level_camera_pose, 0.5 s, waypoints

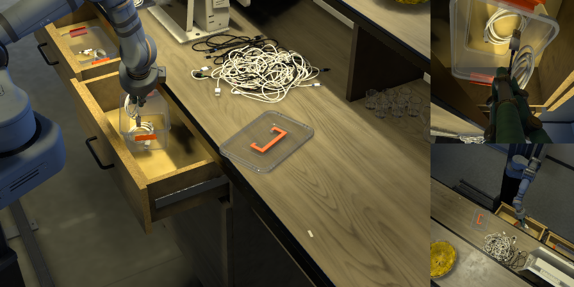R -250 1091 1581, -13 84 52, -44 42 -79, 7. Base. Camera 1235, -2 62 78, 100 3 0
R438773645487584552456542421007 B500500500

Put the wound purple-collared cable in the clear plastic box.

R436790645488584552456543421001
